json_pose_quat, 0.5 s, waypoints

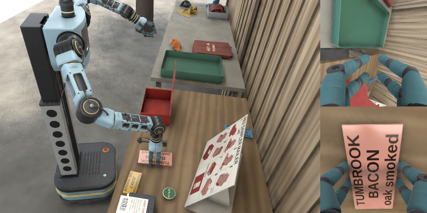R 440 -438 794, 0 0 -100, 21 98 0, 79, tips 18 -48 131, 19 47 131, -19 47 131, -19 -48 132. L 513 350 1127, 80 -9 -60, 60 0 80, 14, tips 19 16 131, 19 -15 131, -19 -15 131, -19 15 131. Base. Camera 295 -1238 1770, 15 77 -62, 99 -14 6
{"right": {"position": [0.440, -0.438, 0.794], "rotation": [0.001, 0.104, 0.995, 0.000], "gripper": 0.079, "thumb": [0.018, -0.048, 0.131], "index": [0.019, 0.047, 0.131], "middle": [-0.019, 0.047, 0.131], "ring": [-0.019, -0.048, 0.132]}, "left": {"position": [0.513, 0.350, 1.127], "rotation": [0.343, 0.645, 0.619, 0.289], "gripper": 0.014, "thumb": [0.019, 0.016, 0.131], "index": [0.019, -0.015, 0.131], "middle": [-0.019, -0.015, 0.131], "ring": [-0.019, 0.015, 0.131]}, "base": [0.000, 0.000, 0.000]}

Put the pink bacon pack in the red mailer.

{"right": {"position": [0.432, -0.382, 0.896], "rotation": [0.001, 0.270, 0.963, -0.001], "gripper": 0.064, "thumb": [0.018, -0.037, 0.131], "index": [0.019, 0.029, 0.131], "middle": [-0.019, 0.030, 0.131], "ring": [-0.019, -0.030, 0.131]}, "left": {"gripper": 0.015, "ring": [-0.019, 0.016, 0.131]}}
